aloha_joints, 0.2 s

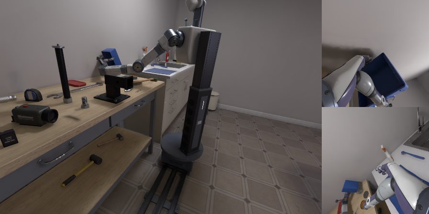R joints 58 42 -21 121 -102 75 -84, 508 -92 1326, -1 94 -34, 98 -6 -21, 96, tips 15 -12 123, 21 106 124, 4 106 125, -13 107 122, -28 104 102. L joints 33 31 49 38 103 -81 5, 595 562 1064, 42 -80 42, -89 -45 4, 96, tips 15 22 119, 21 -112 120, 4 -109 125, -13 -109 120, -28 -103 103. Torso joints 772. Base. Camera -944 962 1229, 76 -52 -39, -54 -84 8
[0.577, 0.536, 0.856, 0.662, 1.791, -1.407, 0.090, 1.00, 0.015, 0.022, 0.119, 0.021, -0.112, 0.120, 0.004, -0.109, 0.125, -0.013, -0.109, 0.120, -0.028, -0.103, 0.103, 1.014, 0.730, -0.361, 2.104, -1.782, 1.311, -1.461, 1.00, 0.015, -0.012, 0.123, 0.021, 0.106, 0.124, 0.004, 0.106, 0.125, -0.013, 0.107, 0.122, -0.028, 0.104, 0.102, 0.772, 0.000, 0.000, 0.000]

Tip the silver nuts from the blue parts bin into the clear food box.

[0.588, 0.540, 0.876, 0.609, 1.815, -1.425, 0.077, 1.00, 0.011, 0.000, 0.124, 0.020, -0.095, 0.125, 0.006, -0.093, 0.126, -0.011, -0.097, 0.123, -0.028, -0.100, 0.105, 1.013, 0.731, -0.360, 2.105, -1.781, 1.311, -1.461, 1.00, 0.015, -0.012, 0.123, 0.021, 0.106, 0.124, 0.004, 0.106, 0.125, -0.013, 0.107, 0.122, -0.028, 0.104, 0.102, 0.772, 0.000, 0.000, 0.000]
